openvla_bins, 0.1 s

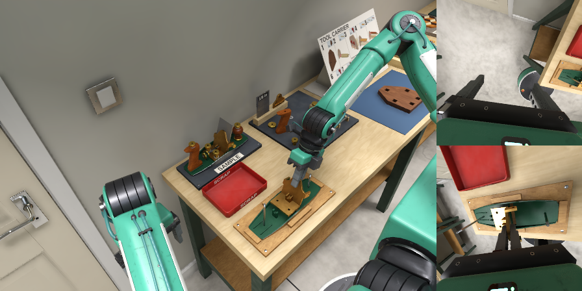R 243 114 991, -18 85 50, 75 -21 63, 6. L -134 238 691, 9 72 69, 72 -52 46, 110. Base. Camera 894, -9 -72 -69

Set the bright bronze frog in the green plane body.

127 129 129 128 128 128 0 128 128 128 128 128 128 255 128 128 128
